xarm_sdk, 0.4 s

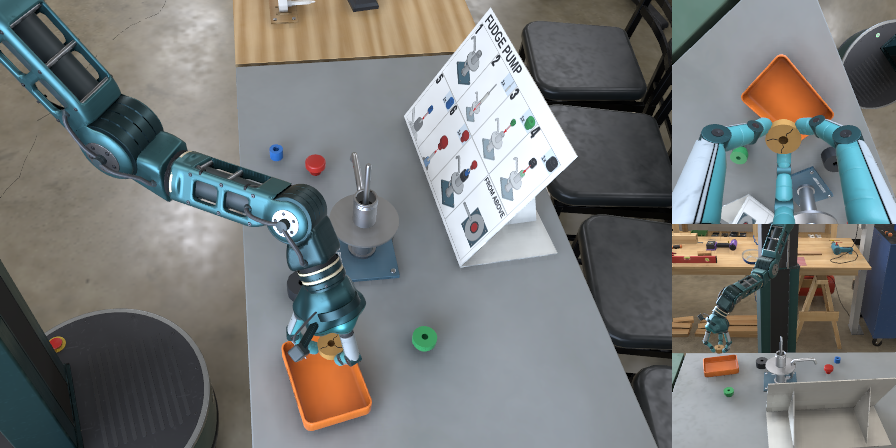R 432 -414 917, 2 -2 -100, -22 97 -3, 33, tips 0 -25 151, 21 12 151, -22 13 152. Base. Camera 232 -889 1817, 25 59 -77, 93 -37 2
arm.set_servo_cartesian([432.0, -414.3, 916.5, -178.3, 1.0, -167.0])
arm.set_gripper_position(189)
arm.move_thumb(0.0, -24.8, 151.4)
arm.move_index(20.6, 11.9, 151.4)
arm.move_middle(-22.0, 12.7, 151.6)
base.move(0.0, 0.0, 0.0)

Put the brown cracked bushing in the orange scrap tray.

arm.set_servo_cartesian([429.0, -417.3, 914.3, -179.9, 0.0, -167.9])
arm.set_gripper_position(105)
arm.move_thumb(0.0, -0.8, 139.4)
arm.move_index(-8.3, -5.1, 133.4)
arm.move_middle(8.0, -5.3, 132.6)
base.move(0.2, 0.0, 0.0)
